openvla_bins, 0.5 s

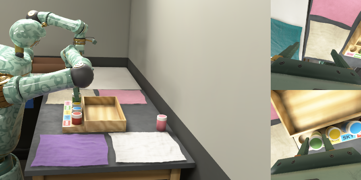R -280 34 1536, 9 94 32, 10 31 -95, 43. L -320 -144 1819, -6 95 29, 19 30 -94, 110. Base. Camera 585, 6 -95 -29

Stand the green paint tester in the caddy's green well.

127 138 130 128 128 128 86 128 128 128 128 128 128 255 128 128 128
